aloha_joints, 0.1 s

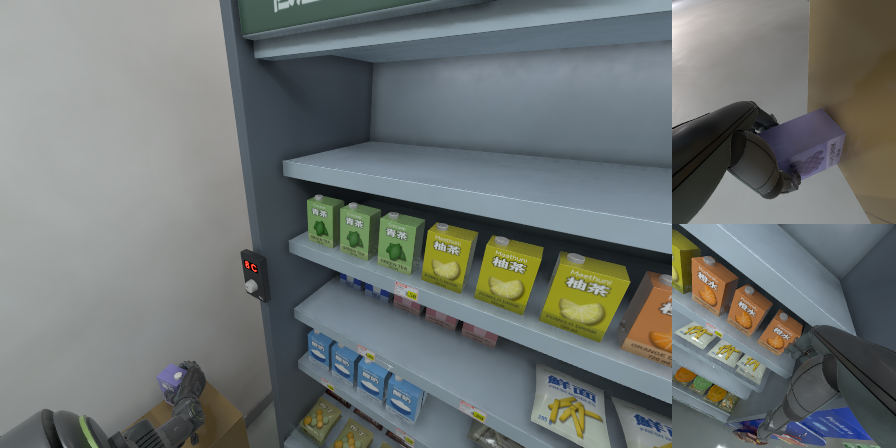R joints 50 71 115 -105 110 -142, 569 -451 1437, 0 0 -100, 100 0 0, 114, tips 18 -13 147, 25 124 148, 5 125 149, -15 125 145, -33 123 122. L joints 6 36 25 -90 -32 75, 361 908 766, -20 92 -34, -98 -22 0, 52, tips 19 -21 148, 25 -91 149, 4 -91 149, -15 -91 144, -33 -90 130. Torso joints 918. Camera 130 55 1682, 74 54 -40, 59 -81 0
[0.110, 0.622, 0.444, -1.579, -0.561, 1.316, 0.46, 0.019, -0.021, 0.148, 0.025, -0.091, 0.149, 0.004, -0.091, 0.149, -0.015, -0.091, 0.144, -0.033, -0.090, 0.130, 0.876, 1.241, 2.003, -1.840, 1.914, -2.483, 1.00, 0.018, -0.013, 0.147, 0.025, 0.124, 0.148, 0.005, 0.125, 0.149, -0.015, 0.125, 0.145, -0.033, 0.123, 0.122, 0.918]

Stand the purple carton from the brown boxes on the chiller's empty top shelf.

[0.101, 0.624, 0.464, -1.559, -0.562, 1.296, 0.33, 0.019, -0.044, 0.144, 0.024, -0.077, 0.147, 0.005, -0.083, 0.148, -0.015, -0.089, 0.144, -0.032, -0.089, 0.130, 0.876, 1.242, 2.004, -1.840, 1.913, -2.482, 1.00, 0.018, -0.013, 0.147, 0.025, 0.124, 0.148, 0.005, 0.125, 0.149, -0.015, 0.125, 0.145, -0.033, 0.123, 0.122, 0.918]
